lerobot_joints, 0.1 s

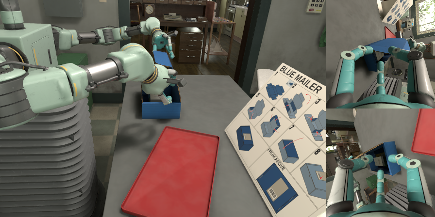R joints 107 60 -100 106 -77 48 -7, 559 -184 998, 42 68 -60, -66 -23 -72, 42, tips 0 -29 146, 25 15 147, -25 15 146. L joints 78 54 -61 81 -71 73 -66, 603 215 1018, 29 -87 -40, 25 -33 91, 42, tips 0 29 147, 25 -14 146, -25 -14 147. Torso joints 248. Base. Camera 478 -897 1308, 9 88 -47, 100 -8 4
{"right_j1.pos": 106.9, "right_j2.pos": 60.4, "right_j3.pos": -100.1, "right_j4.pos": 106.0, "right_j5.pos": -77.2, "right_j6.pos": 47.8, "right_j7.pos": -7.1, "right_grip.pos": 30, "right_thumb_x.pos": 0.0, "right_thumb_y.pos": -28.7, "right_thumb_z.pos": 146.5, "right_index_x.pos": 25.3, "right_index_y.pos": 14.6, "right_index_z.pos": 146.6, "right_middle_x.pos": -25.2, "right_middle_y.pos": 14.6, "right_middle_z.pos": 146.4, "left_j1.pos": 77.7, "left_j2.pos": 54.4, "left_j3.pos": -61.0, "left_j4.pos": 81.0, "left_j5.pos": -70.5, "left_j6.pos": 73.3, "left_j7.pos": -66.4, "left_grip.pos": 29, "left_thumb_x.pos": 0.0, "left_thumb_y.pos": 29.1, "left_thumb_z.pos": 146.7, "left_index_x.pos": 24.9, "left_index_y.pos": -14.5, "left_index_z.pos": 146.3, "left_middle_x.pos": -25.1, "left_middle_y.pos": -14.4, "left_middle_z.pos": 146.7, "t1.pos": 247.7, "forward.pos": 0.0, "left.pos": 0.0, "turn_left.pos": 0.0}

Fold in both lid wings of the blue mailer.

{"right_j1.pos": 95.2, "right_j2.pos": 61.2, "right_j3.pos": -88.4, "right_j4.pos": 95.1, "right_j5.pos": -59.4, "right_j6.pos": 53.5, "right_j7.pos": -48.5, "right_grip.pos": 29, "right_thumb_x.pos": 0.0, "right_thumb_y.pos": -28.8, "right_thumb_z.pos": 146.4, "right_index_x.pos": 25.6, "right_index_y.pos": 15.0, "right_index_z.pos": 146.9, "right_middle_x.pos": -25.5, "right_middle_y.pos": 14.5, "right_middle_z.pos": 146.6, "left_j1.pos": 77.7, "left_j2.pos": 54.4, "left_j3.pos": -61.0, "left_j4.pos": 81.0, "left_j5.pos": -70.5, "left_j6.pos": 73.3, "left_j7.pos": -66.4, "left_grip.pos": 30, "left_thumb_x.pos": 0.0, "left_thumb_y.pos": 29.9, "left_thumb_z.pos": 146.1, "left_index_x.pos": 25.4, "left_index_y.pos": -14.7, "left_index_z.pos": 146.4, "left_middle_x.pos": -25.1, "left_middle_y.pos": -14.5, "left_middle_z.pos": 146.6, "t1.pos": 247.7, "forward.pos": 0.0, "left.pos": -0.1, "turn_left.pos": 0.0}
